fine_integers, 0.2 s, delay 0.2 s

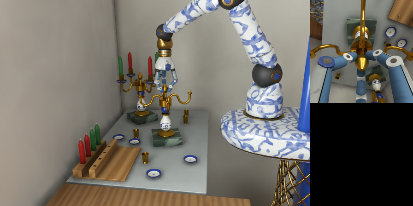R 481 -64 1058, 0 1 -100, 98 -20 0, 21, tips 0 -18 146, 17 8 147, -17 9 147. Base. Camera 258 1178 1395, 20 -93 -30, -98 -21 -3
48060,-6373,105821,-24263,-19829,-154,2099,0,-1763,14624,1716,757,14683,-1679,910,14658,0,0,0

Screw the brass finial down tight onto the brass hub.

48244,-6659,105792,-30569,-6970,-60,600,0,-657,14047,-486,352,13682,-181,-106,13857,3,5,-2
